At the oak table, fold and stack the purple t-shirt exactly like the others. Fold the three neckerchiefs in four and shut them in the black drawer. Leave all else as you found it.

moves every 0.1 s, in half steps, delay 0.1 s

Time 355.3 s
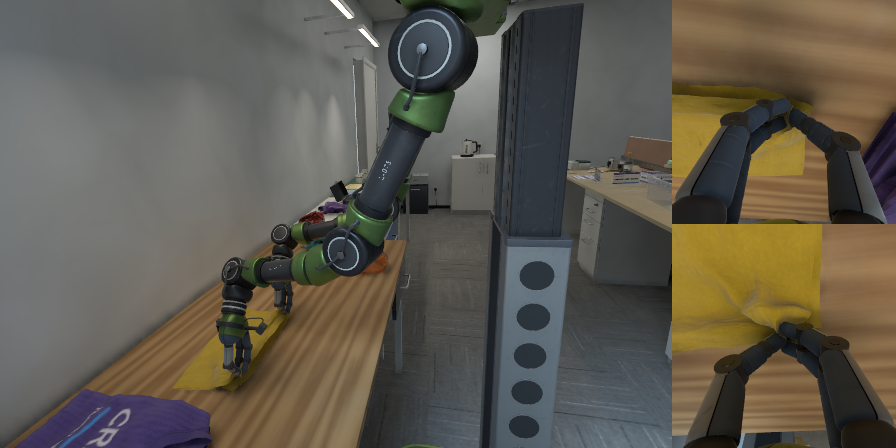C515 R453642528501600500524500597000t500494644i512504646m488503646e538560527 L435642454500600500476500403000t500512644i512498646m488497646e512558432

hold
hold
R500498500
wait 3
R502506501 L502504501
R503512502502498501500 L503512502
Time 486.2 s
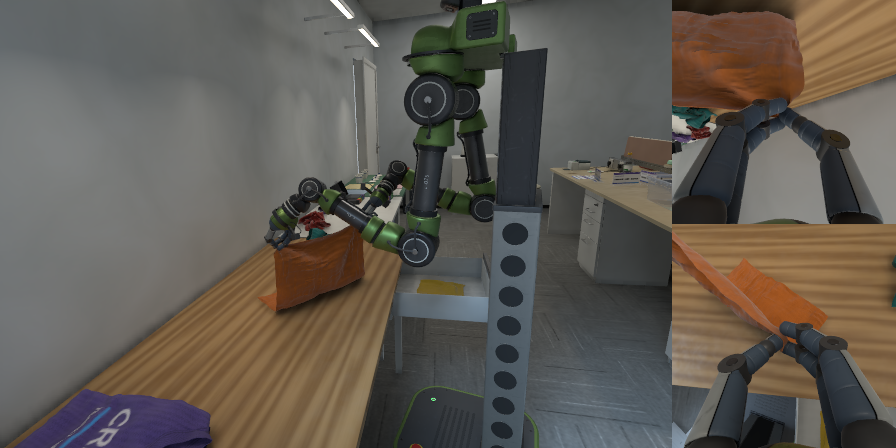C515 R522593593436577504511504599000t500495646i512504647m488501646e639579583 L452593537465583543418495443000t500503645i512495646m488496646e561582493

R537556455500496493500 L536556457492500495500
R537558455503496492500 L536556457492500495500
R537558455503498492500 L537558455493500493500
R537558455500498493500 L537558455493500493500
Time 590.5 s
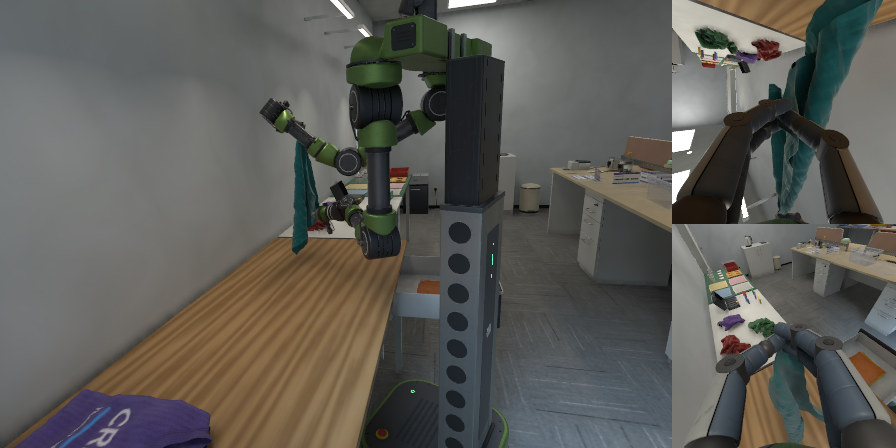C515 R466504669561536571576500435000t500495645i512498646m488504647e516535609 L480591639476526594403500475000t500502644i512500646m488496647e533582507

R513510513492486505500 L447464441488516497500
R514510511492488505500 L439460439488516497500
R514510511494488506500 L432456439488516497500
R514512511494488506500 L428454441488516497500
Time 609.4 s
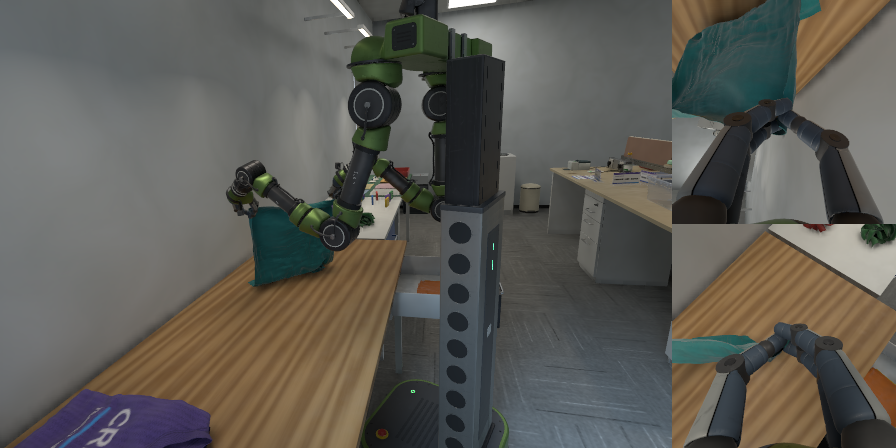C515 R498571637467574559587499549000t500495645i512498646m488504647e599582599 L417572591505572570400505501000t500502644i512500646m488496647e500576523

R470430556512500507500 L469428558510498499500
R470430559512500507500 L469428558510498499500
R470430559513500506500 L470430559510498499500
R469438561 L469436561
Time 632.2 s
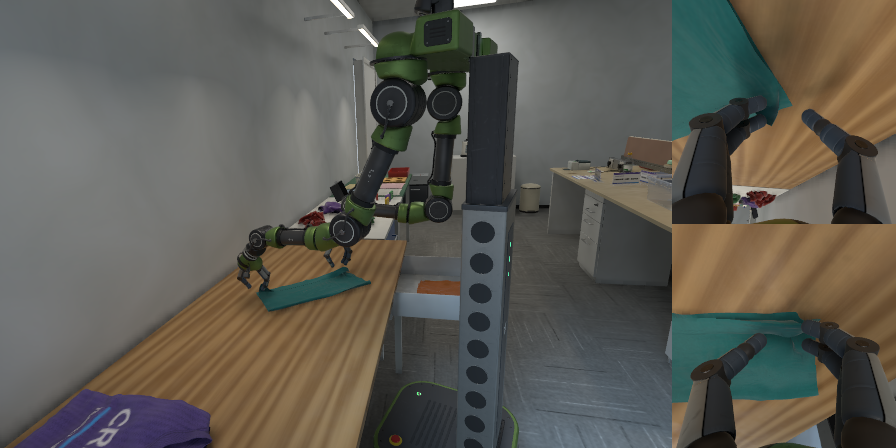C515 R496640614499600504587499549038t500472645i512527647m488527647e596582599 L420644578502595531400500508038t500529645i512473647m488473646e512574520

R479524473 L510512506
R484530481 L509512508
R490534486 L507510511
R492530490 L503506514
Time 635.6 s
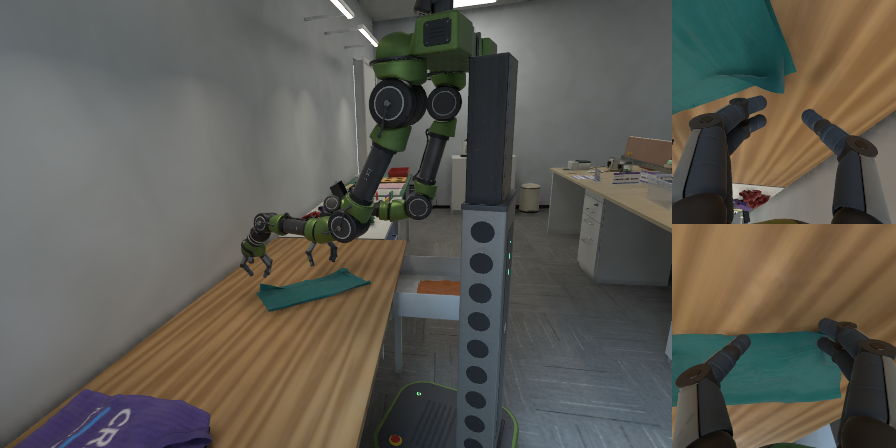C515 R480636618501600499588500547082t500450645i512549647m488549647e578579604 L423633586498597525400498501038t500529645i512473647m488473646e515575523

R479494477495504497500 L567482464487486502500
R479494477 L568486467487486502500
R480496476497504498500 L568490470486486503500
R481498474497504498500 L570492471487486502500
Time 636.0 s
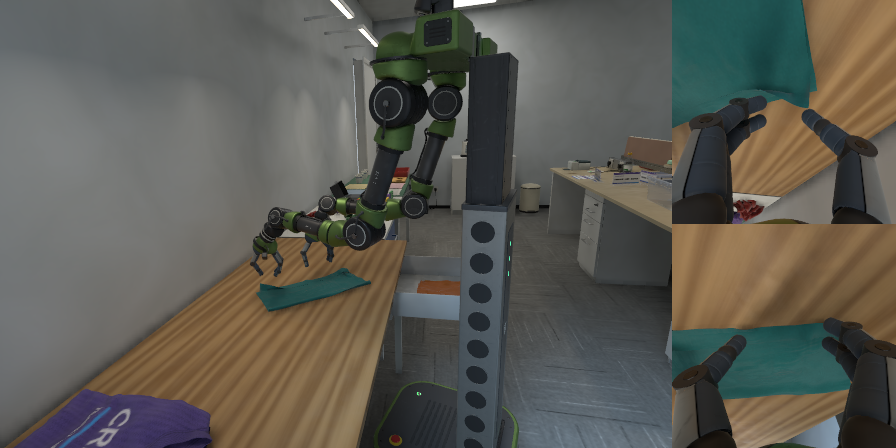C515 R476635614503600497589499545085t500448645i512550647m488550647e574578604 L434631579496598518400497493038t500529645i512473647m488473646e525578519

R479498473495504497500 L573496473490488501500
R479500470494504499500 L576498472494490499500
R481500467496504500500 L582500474495490497500
R482502465497504498500 L589502475497490498500
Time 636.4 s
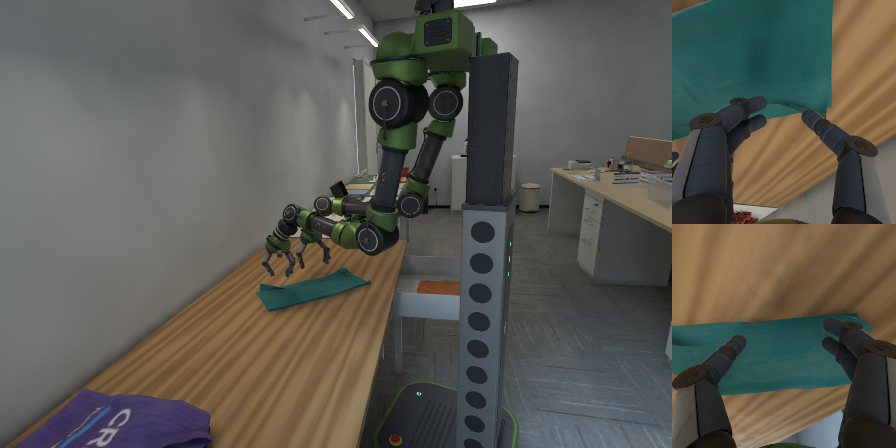C515 R472636609504600494590499543085t500448645i512551647m488551647e571577604 L447630574494599512401496486038t500529645i512473647m488473646e534581513

R480500464497504498500 L592504477497490498500
R483502463495504497500 L594506478497490498500
R483502466 L593508480498490496500
R486504470497504498500 L590510480498490496500
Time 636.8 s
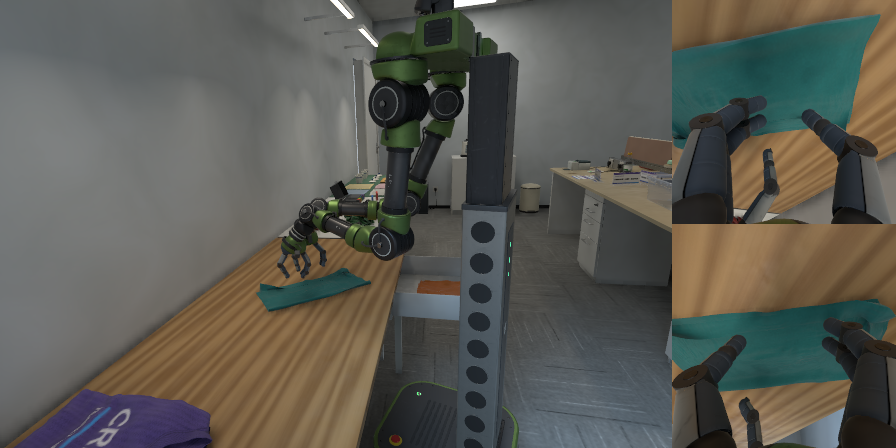C515 R469636603506599491591498541085t500448645i512551647m488551647e567576603 L462631571494599510402496480038t500529645i512473647m488473646e544582506

R488504474497504498500 L583512483498492496500
R490506478497504498500 L574514487498492496500
R493506481497502498500 L561516489496490495500
R494510487 L549518490498490496500
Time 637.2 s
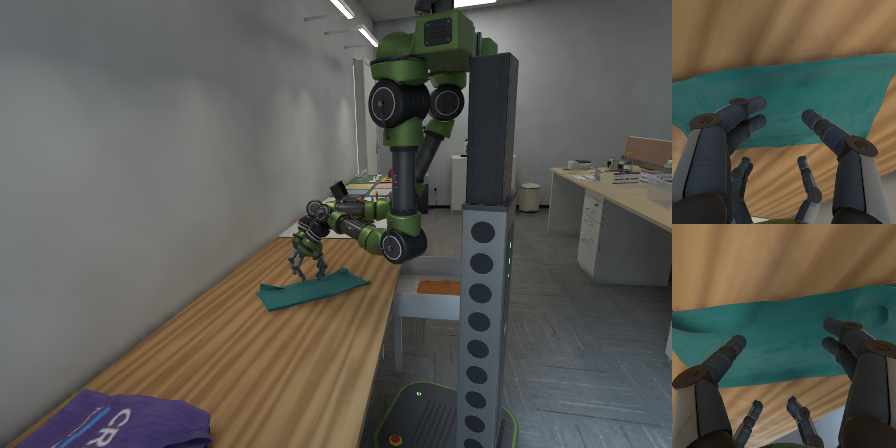C515 R466637598507599489592498539085t500448645i512551647m488551647e564575602 L476633568496600508403498475038t500529645i512473647m488473646e549582499

R496518491497502501500 L534526495497492498500
R497526493 L522540495
R500534496 L514560497
R500536496500500500500 L508572498
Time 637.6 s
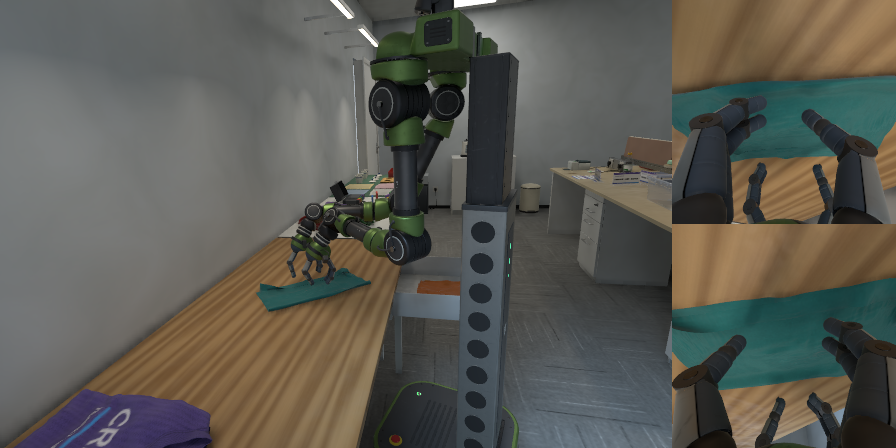C515 R465640597507599488592498538085t500448645i512551647m488551647e563574602 L481638567497600506404498471038t500529645i512473647m488473646e550582498

R502526497 L506556499
hold
hold
hold
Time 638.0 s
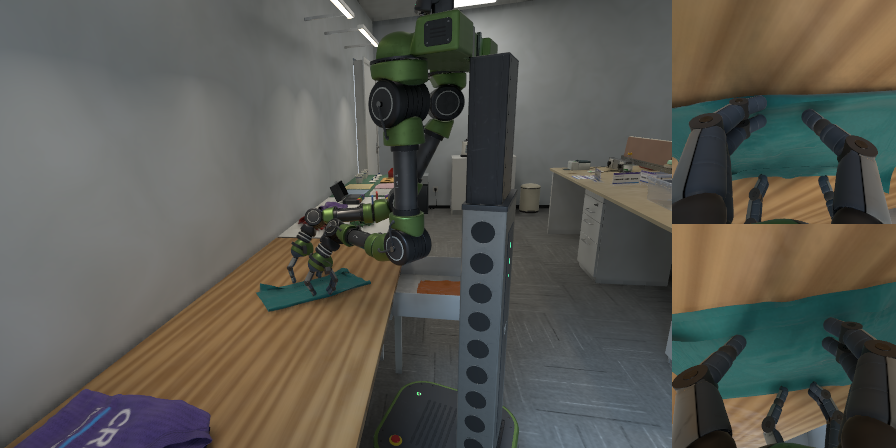C515 R465645596507599488592498538085t500448645i512551647m488551647e562574602 L482647566497600506404499471038t500529645i512473647m488473646e550582498

hold
L502500501
L502504501
L502506501
L501506498
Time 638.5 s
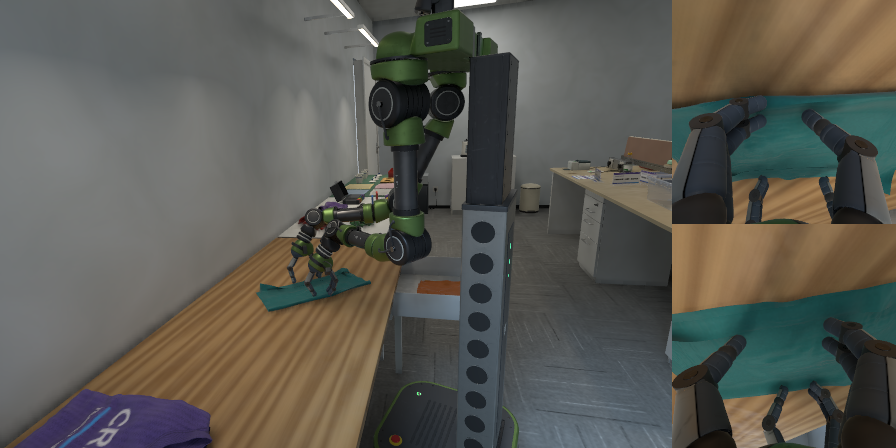C515 R465645596507599488592498538085t500448645i512551647m488551647e562574602 L482648566497600506404499471038t500529645i512473647m488473646e550582498

L501506498
L501508498
L503508499
L503508499
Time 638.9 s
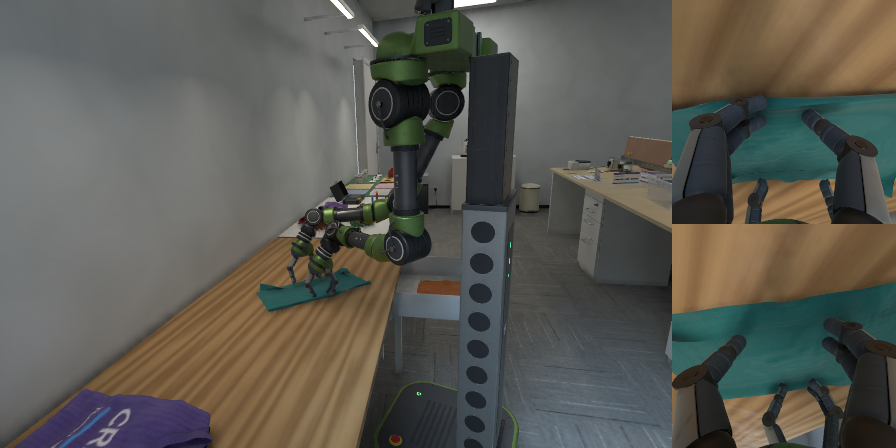C515 R465645596507599488592498538085t500448645i512551647m488551647e562574602 L482649566497600506404499471038t500529645i512473647m488473646e550582498

L503508499
R500500500
L501506498500500500500
hold
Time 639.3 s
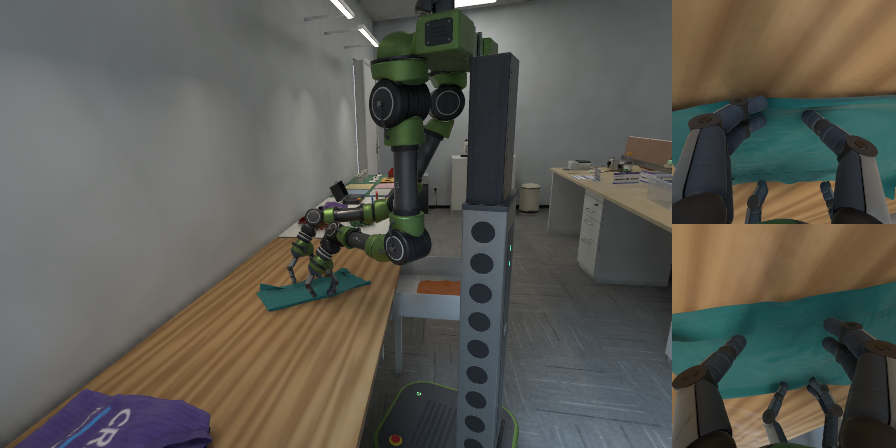C515 R465645596507599488592498538085t500448645i512551647m488551647e562574602 L482649566497600506404499471038t500529645i512474646m488473646e550582498

hold
Li500498502
hold
R502504501
R502510501
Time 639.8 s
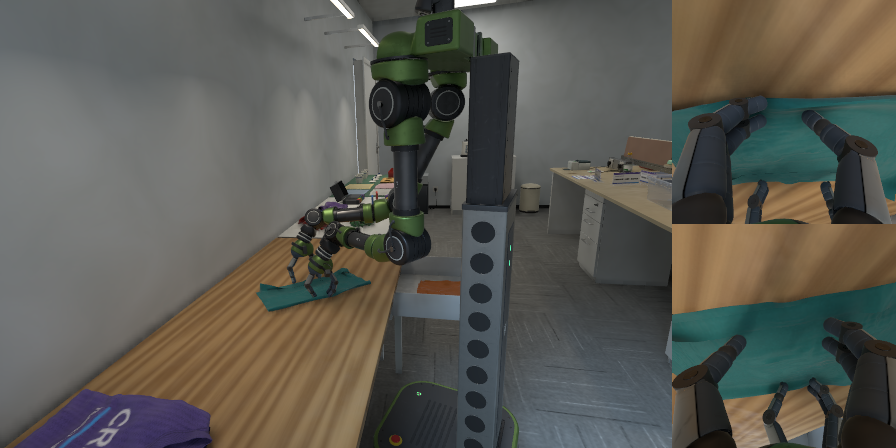C515 R465645596507599488592498538085t500448645i512551647m488551647e562574602 L482649566498600506404500471038t500529645i512473646m488473646e549582498

R501514503
R501514503 Li500498502
R502510501 L503504499
hold
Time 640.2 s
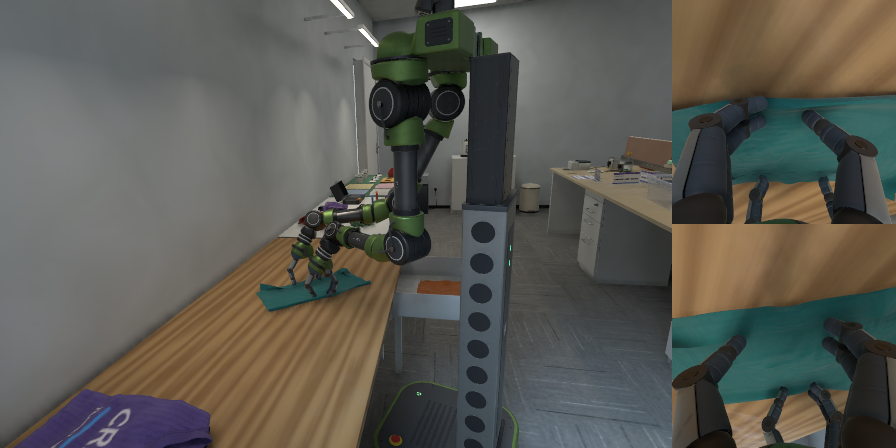C515 R465647597507599488592498538085t500448645i512551647m488551647e561573602 L482649566498600506404500471038t500529645i512473646m488473646e549582498

R501502498
Li500497502
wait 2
L501504498
R502500501 Li500496501
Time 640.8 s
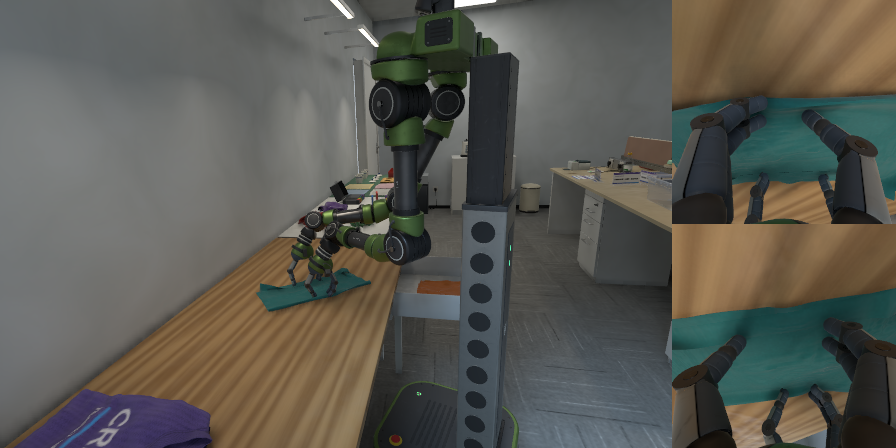C515 R465648597507599488592498538085t500448645i512551647m488551647e561573602 L482649566498600506404499471038t500529645i512474647m488473646e550582498

R502502501
hold
R500504500
hold
R503502499
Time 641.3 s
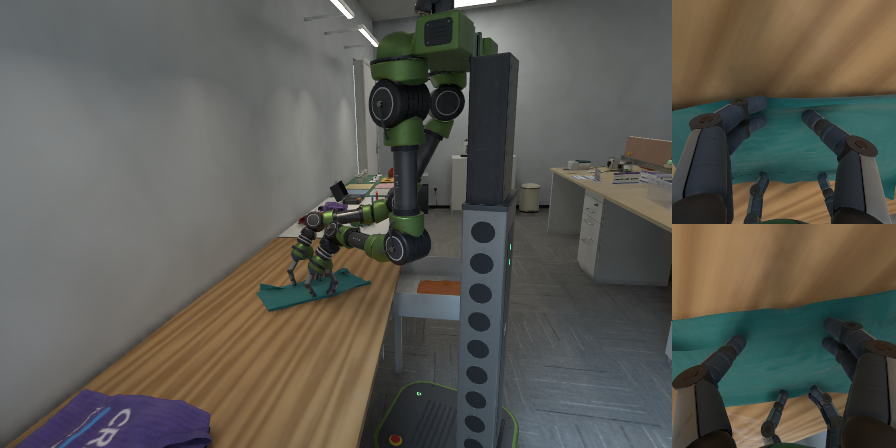C515 R465648597507599488592498538085t500448645i512551647m488551647e561573602 L482649566497600506404499471038t500529645i512473647m488473646e550582498

R503500499
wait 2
R502500501
R499500506
R495502511
R493502515
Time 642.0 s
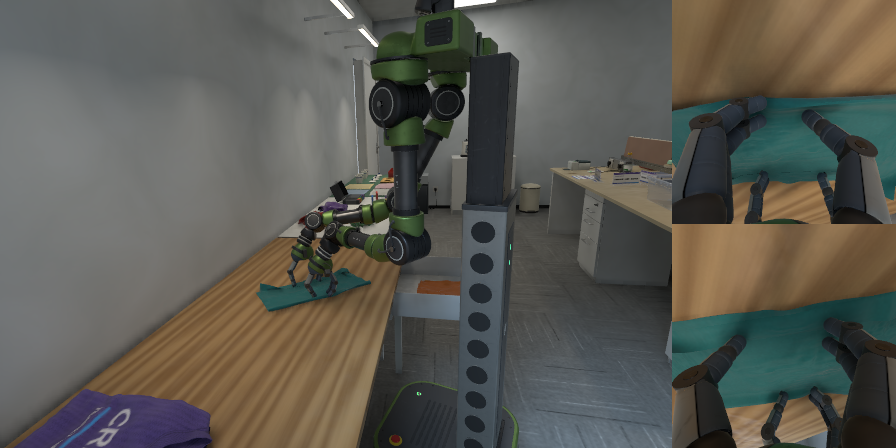C515 R465649598507599488592498538085t500448645i512551646m488551647e561573602 L482649566497600506404499471038t500529645i512473647m488473646e550582498

R492502516
R491502518
R491502518
R491502518501500503500 Li500496501
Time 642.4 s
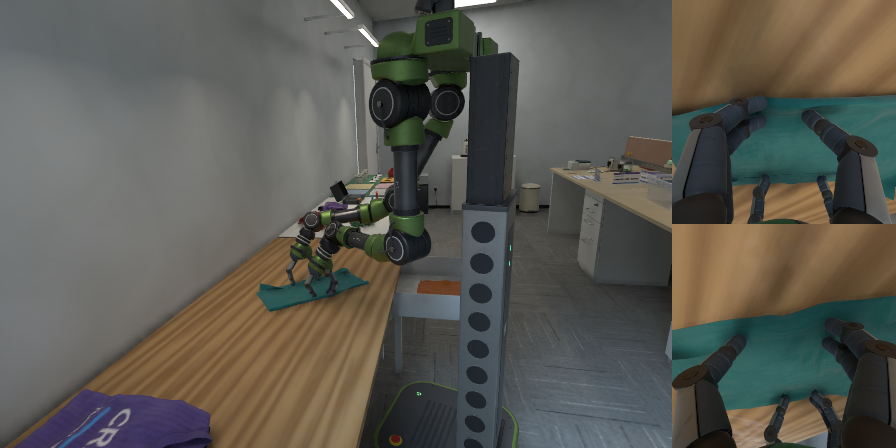C515 R463649600507599488592498538086t500448645i512552646m488551647e558572603 L482649566497600506404499471038t500529645i512473647m488473646e550582498

R491502518 L503506499
R490502520 Lt500499500
R490500520i500499501
R492502521
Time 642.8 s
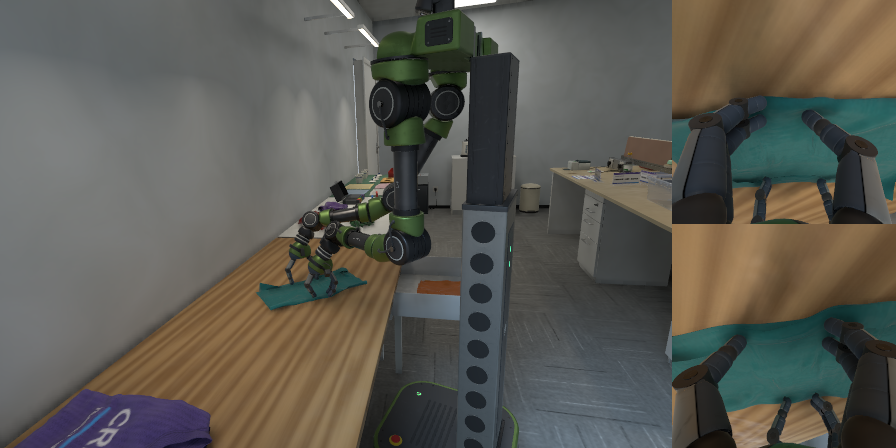C515 R461649603507599488593498538085t500449645i512551646m488551647e557571605 L482649567497600507404499471038t500528645i512473646m488473646e549582498

R492502521t500499501
R490502520
R491500518
R490500520i500499500m500499500
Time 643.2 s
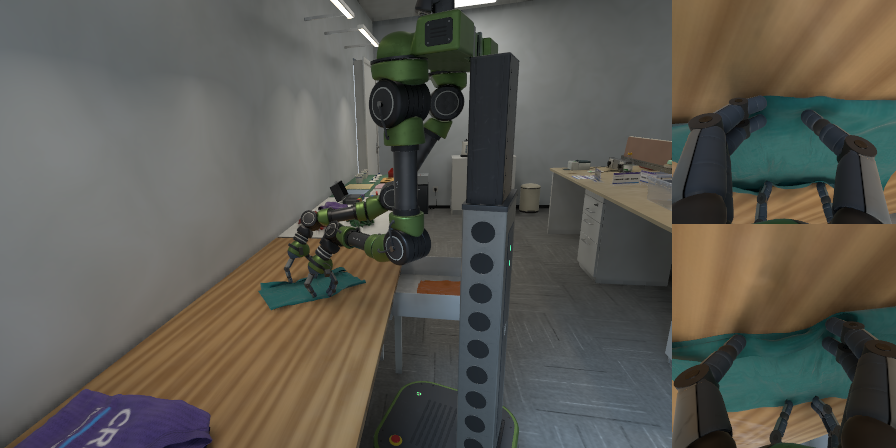C515 R460649606507599488593498538087t500448646i512553647m488551647e554569606 L482649567497600506404499471038t500528645i512473646m488473646e549582498

R491502518t500504500i500497500m500496500
R494502513t500508499i500495500m500494500
Rm500494500
Rt500497499i500501500m500504500
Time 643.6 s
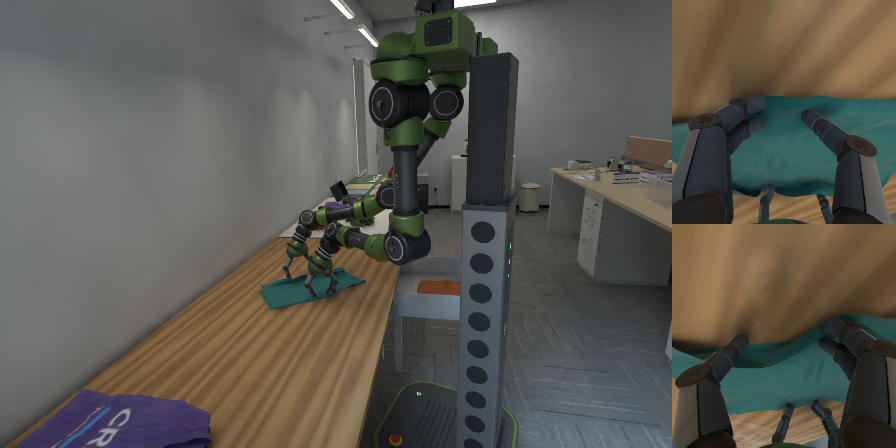C515 R459649609507599488593498538076t500454645i512550646m488545647e553568607 L482649567497600506404499471038t500528645i512473646m488473646e549582498

Rt500494500 Lt500501500
Rm500505500
Ri500502500 Li500496502
hold
hold
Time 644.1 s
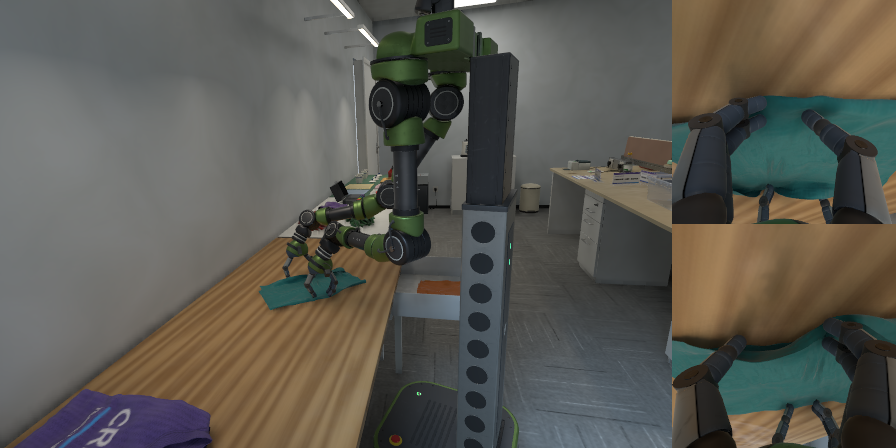C515 R458649609507599488593498538085t500448645i512551646m488550647e552568607 L482649567497600506404499471038t500529645i512473647m488473646e549582498

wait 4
Ri500502501
R502494501500500500500t500508500i500492500m500493500
R501484503t500512500i500488500m500488500
R501474503t500512500i500488500m500488500
R501468503t500512500i500488500m500488500
R502468501499498502500t500512500i500488500m500488500 L504504498
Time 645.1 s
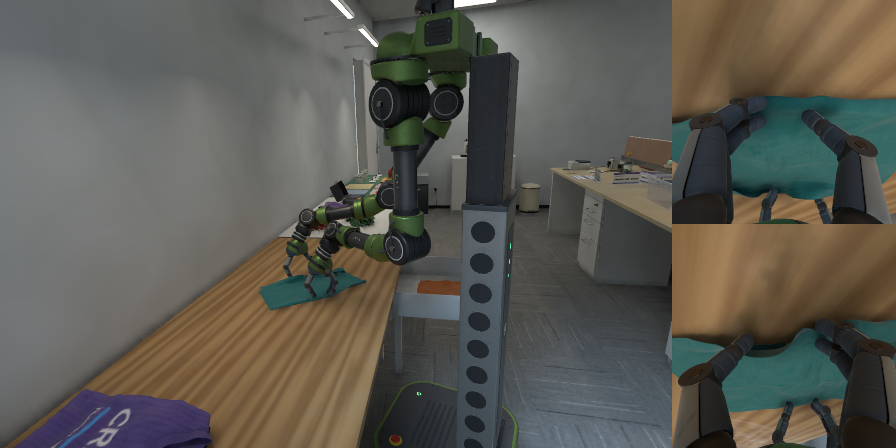C515 R458646609507599488593498538062t500460646i512539647m488539647e553569607 L482649567497600506404499471038t500529645i512473647m488473646e549582498

R503470499499496502500t500503500i500498500m500498500
R504472498501494503500t500512497i500490498m500490498
R503472495503492502500t500504500i500495500m500495500
R504472493503490502500t500508498i500493499m500493499 L504506498
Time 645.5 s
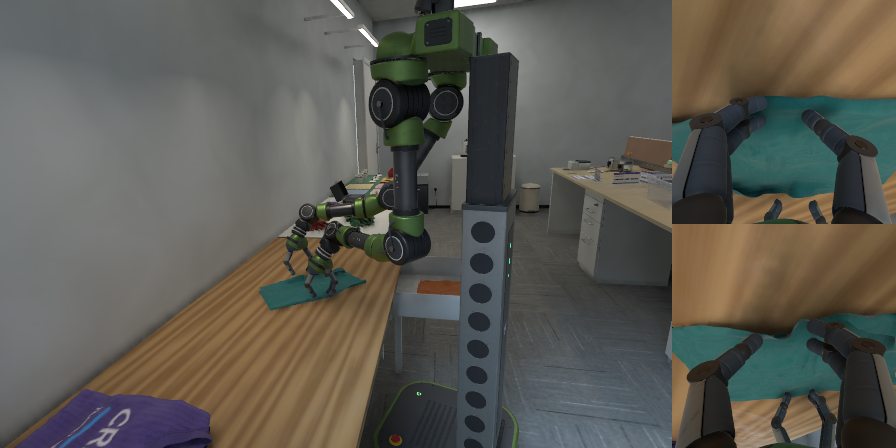C515 R459641609506599488592499540041t500472644i512529646m488529646e555570607 L482649567497600506404499471038t500529645i512473647m488473646e549582498

R506474490502488504500t500499501i500499501m500499501
R508476486502488504500
R510478485504488505500
R508482486503490502500 Li500495501
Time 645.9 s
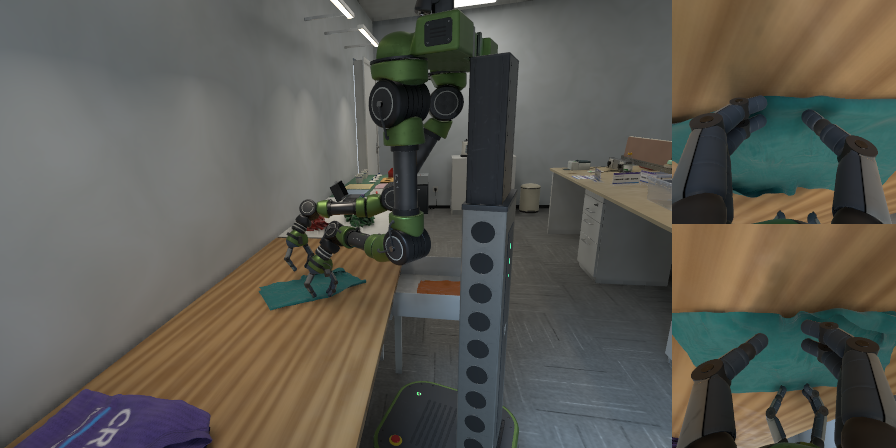C515 R459637607505599491589500546037t500473645i512527647m488527647e557571606 L482649567497600506404499471038t500529645i512473647m488473646e549582498

R505488492
hold
hold
hold
